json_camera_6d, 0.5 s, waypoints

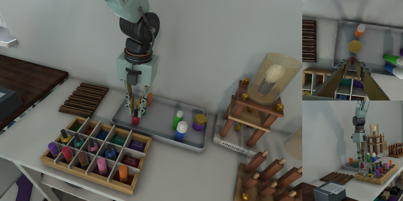R -62 38 705, -9 74 67, 95 26 -16, 27. Base. Camera 589, 9 -74 -67
{"arm": {"position": [-0.062, 0.038, 0.705], "rotation": [0.288, -0.623, 0.727, 0.954, 0.256, -0.158], "gripper": 0.027}, "base": [0.000, 0.000, 0.000]}

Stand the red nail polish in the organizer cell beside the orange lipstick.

{"arm": {"position": [-0.062, 0.038, 0.704], "rotation": [0.285, -0.632, 0.721, 0.955, 0.251, -0.157], "gripper": 0.008}, "base": [0.000, 0.000, 0.000]}
